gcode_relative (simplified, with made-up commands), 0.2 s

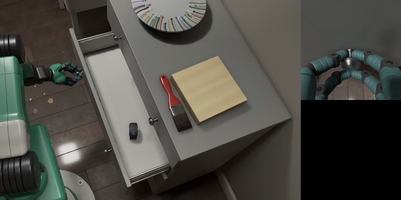R 347 472 628, 81 8 -58, 0 -99 -13, 5, tips 19 -12 143, 18 9 143, -18 6 142, -18 -5 141. Camera 257 -285 1964, 25 35 -90, 92 -38 10

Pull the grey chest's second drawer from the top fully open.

G91 G1 X-43.6 Y0.2 Z0.0 A0.0 B0.0 C0.0 S0.0
